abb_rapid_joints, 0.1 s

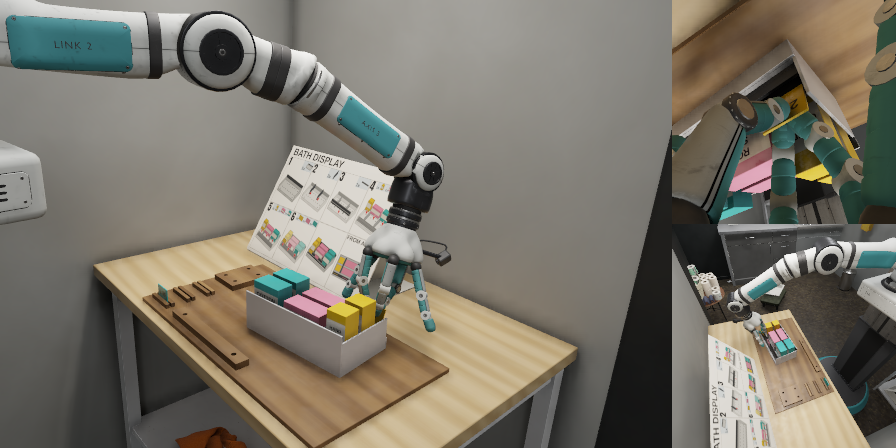R joints 22 81 42 -9 78 161, 626 -272 84, -39 -1 -92, -92 -1 39, 1, tips 0 -7 146, 95 -31 143, 6 7 147, -6 7 147, -89 -29 145. Torso joints 885. Base. Camera -63 -767 518, 72 62 -32, 67 -74 4
MoveAbsJ [22.2,81.4,41.8,-9.0,78.1,160.7], vmax, fine, tool0;
g_MoveTo 1.2;
Set_thumb [0.0,-6.7,145.9];
Set_index [95.0,-30.6,143.2];
Set_middle [6.4,7.2,146.6];
Set_ring [-6.1,7.3,147.2];
Set_little [-89.5,-29.1,145.2];
Set_torso [885.2];
Set_base [0.0,0.0,0.0];

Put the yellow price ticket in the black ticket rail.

MoveAbsJ [21.8,83.9,38.3,-9.6,80.4,161.6], vmax, fine, tool0;
g_MoveTo 0.0;
Set_thumb [0.0,-1.6,143.1];
Set_index [100.0,-31.6,139.9];
Set_middle [0.8,1.2,142.3];
Set_ring [-0.3,1.1,142.4];
Set_little [-90.0,-29.7,144.9];
Set_base [-0.1,-0.2,0.0];
